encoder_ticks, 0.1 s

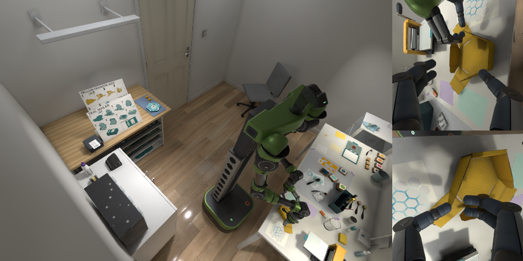R joints -32 7 77 -19 -95 -62, 437 6 812, -3 31 -95, -7 95 31, 20, tips 0 -19 130, 12 18 130, -12 17 130. L joints -12 -28 114 14 -80 1, 377 109 876, 68 -30 -67, -72 -5 -70, 80, tips 0 49 146, 12 -48 147, -12 -48 147. Torso joints 743. Base. Camera 182 -910 2278, -44 48 -76, 65 75 10
1681,2130,2924,1826,970,1342,20,0,-19,130,12,18,130,-12,17,130,1908,1735,3345,2209,1138,2060,80,0,49,146,12,-48,147,-12,-48,147,743,0,0,2048

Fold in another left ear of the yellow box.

1681,2130,2925,1826,970,1342,20,0,-19,129,12,18,130,-12,18,130,1930,1724,3339,2177,1170,1862,80,0,49,146,12,-48,147,-12,-48,147,743,0,0,2048
